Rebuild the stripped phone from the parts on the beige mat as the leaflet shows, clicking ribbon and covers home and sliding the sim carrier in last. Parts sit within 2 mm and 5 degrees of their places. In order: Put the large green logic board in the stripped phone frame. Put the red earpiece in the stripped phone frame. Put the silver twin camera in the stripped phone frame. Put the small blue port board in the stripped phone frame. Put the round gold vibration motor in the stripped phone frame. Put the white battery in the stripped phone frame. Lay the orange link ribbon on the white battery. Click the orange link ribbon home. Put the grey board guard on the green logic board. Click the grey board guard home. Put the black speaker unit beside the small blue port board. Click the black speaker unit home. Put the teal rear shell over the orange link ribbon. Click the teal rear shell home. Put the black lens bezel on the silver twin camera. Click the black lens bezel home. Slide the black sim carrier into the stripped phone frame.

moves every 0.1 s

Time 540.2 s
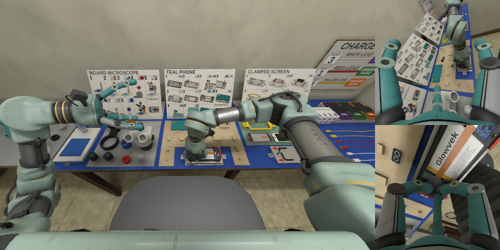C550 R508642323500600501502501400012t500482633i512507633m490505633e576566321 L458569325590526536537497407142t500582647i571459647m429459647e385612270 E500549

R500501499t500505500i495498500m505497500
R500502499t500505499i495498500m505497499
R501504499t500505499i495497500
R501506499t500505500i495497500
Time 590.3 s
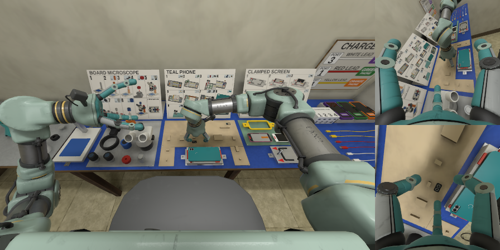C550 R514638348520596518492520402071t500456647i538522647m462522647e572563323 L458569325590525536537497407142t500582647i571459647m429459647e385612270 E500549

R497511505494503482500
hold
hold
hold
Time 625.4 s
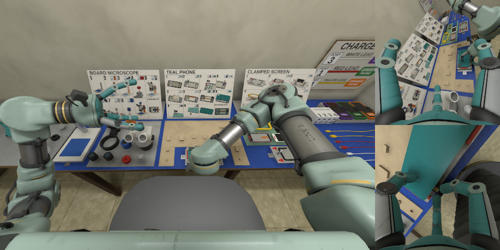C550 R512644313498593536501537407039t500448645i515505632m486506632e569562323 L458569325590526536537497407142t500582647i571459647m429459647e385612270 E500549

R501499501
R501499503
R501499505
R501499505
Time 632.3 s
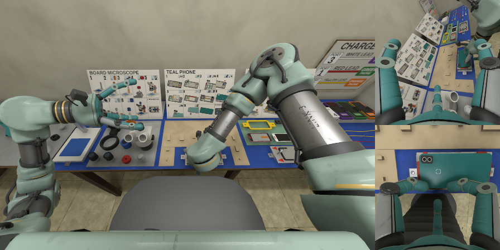C550 R511636315500592540587520454039t500472633i524514632m476514633e554537324 L458569325590526536537497407142t500582647i571459647m429459647e385611271 E500549

hold
hold
hold
hold
R500491505500499504500t500494502i508504505m493504504
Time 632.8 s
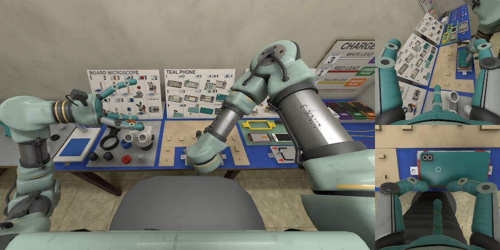C550 R511635314500592540587520454040t500472633i524514633m476514633e553536323 L458569325590526536537497407142t500582647i571459647m429459647e385611270 E500549

R499482511500498509500t500491507i509505508m491505507e533487497
R498470520499497516500t500492506i508504506e555481491
R497463526499496520500t500496503
R497463526499496519500
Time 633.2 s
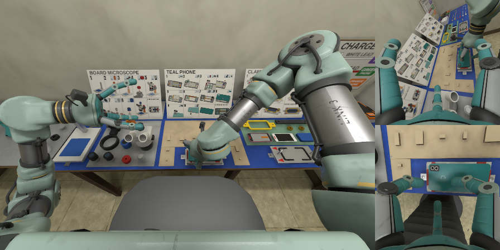C550 R510627321484591539584533457059t500463639i533519640m467519640e567531321 L458569325590526536537497407142t500582647i571459647m429459647e385611270 E500549

R498469521500497516500
R498480513500498510500
hold
Rt500499501
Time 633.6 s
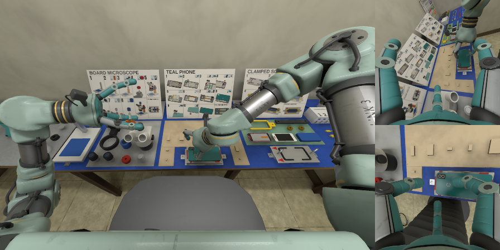C550 R508620325473588538580542459059t500463639i533519640m467519640e580529318 L458569325590526536537497407142t500582647i571459647m429459647e384611270 E500549

hold
hold
hold
hold
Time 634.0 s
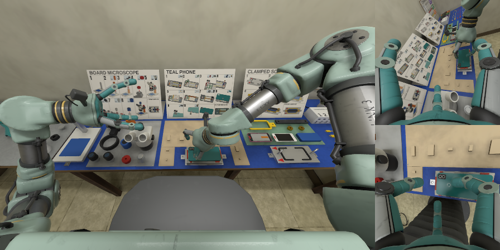C550 R508620325473588538580543459060t500462640i533519640m467519640e580529317 L458569325590526536537497407142t500582647i571459647m429459647e384611270 E500549

hold
hold
hold
hold
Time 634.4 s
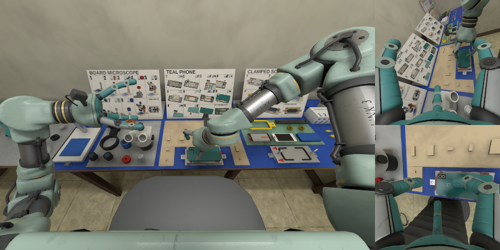C550 R508620325473588538580543459060t500462640i533519640m467519640e580529317 L458569325590526536537497407142t500582647i571459647m429459647e384611270 E500549

done
